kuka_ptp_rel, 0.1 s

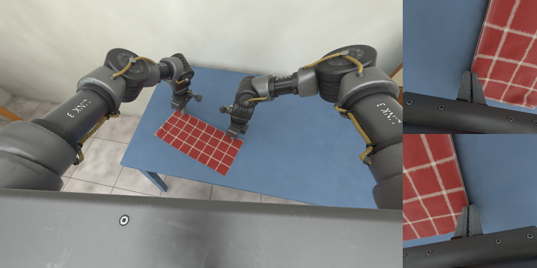R joints 82 12 -122 87 -56 -5 103, 499 -129 21, 0 0 -100, 88 -47 0, 2. L joints 79 -3 -128 40 -56 20 25, 634 121 23, 1 0 -100, -88 47 -1, 2. Torso joints 779. Base. Head 3 60. Camera 117 3 698, 50 3 -87, 5 -100 0

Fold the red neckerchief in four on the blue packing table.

R: PTP_REL {A1 -0.08, A2 0.13, A3 -0.05, A4 0.11, A5 0.18, A6 -0.32, A7 -0.04}
R: GRIP(3.1)
L: PTP_REL {A1 -0.15, A2 -0.27, A3 -0.19, A4 -0.51, A5 0.03, A6 0.27, A7 -0.08}
L: GRIP(0.0)
